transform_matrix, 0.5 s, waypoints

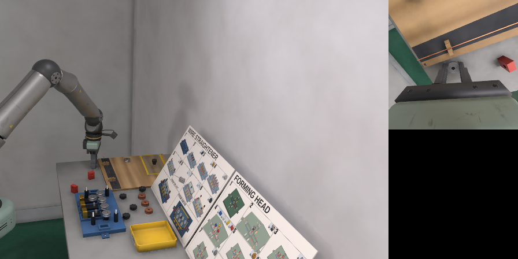R 590 -129 3, 0 0 -100, -93 -37 0, 28. Base. Camera -945 -993 807, 91 25 -33, 29 -96 7
matrix: 0.366 -0.931 -0.004 0.590 -0.931 -0.366 0.004 -0.129 -0.005 0.002 -1.000 0.003; gripper: 0.028
base: 0.000 0.000 0.000

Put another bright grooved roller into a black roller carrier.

matrix: 0.398 -0.917 -0.003 0.570 -0.917 -0.398 0.003 -0.141 -0.004 0.001 -1.000 0.055; gripper: 0.015
